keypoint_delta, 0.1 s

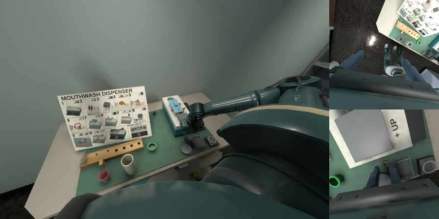R 135 526 388, -3 98 20, 99 0 17, 27. L -436 -2 54, 0 100 0, 82 0 57, 110. Base. Head -35 42. Camera 619, 0 67 74, 100 0 0

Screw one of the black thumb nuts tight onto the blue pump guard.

R500524500491499499509499502 L500500500 B500500500 E500500
